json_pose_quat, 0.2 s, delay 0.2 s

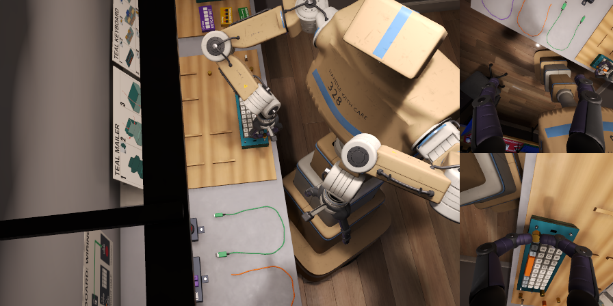R 220 -220 67, 0 -1 -100, 95 -30 0, 10, tips 0 -14 129, 0 12 130. L 353 208 472, 0 0 -100, 0 -100 0, 126, tips 0 75 146, 0 -74 147. Base. Camera 721 395 1633, -21 -37 -91, -83 56 -3
{"right": {"position": [0.220, -0.220, 0.067], "rotation": [0.001, 0.807, 0.591, -0.003], "gripper": 0.010, "thumb": [0.000, -0.014, 0.129], "index": [0.000, 0.012, 0.130]}, "left": {"position": [0.353, 0.208, 0.472], "rotation": [0.000, 1.000, 0.000, -0.001], "gripper": 0.126, "thumb": [0.000, 0.075, 0.146], "index": [0.000, -0.074, 0.147]}, "base": [0.000, 0.000, 0.000]}

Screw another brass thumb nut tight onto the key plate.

{"right": {"position": [0.219, -0.217, 0.057], "gripper": 0.000, "thumb": [0.000, -0.006, 0.125], "index": [0.000, 0.000, 0.123]}}
